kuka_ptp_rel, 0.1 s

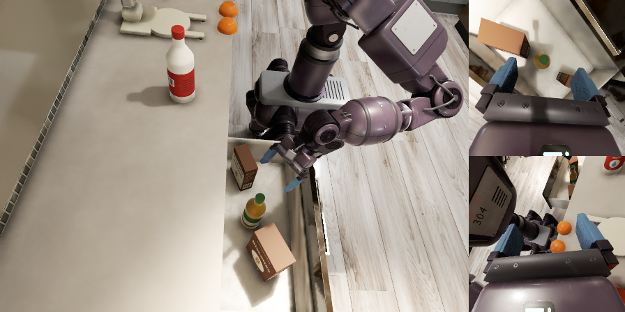R joints 65 35 -16 124 -63 87 -17, 444 -31 1164, -47 74 -47, 88 44 -18, 94. L joints -42 31 39 132 -143 55 30, 243 602 846, 48 38 -79, 61 -79 0, 94. Torso joints 183. Camera 426 987 1547, -7 -52 -85, -99 -3 10

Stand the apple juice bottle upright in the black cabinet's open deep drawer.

END
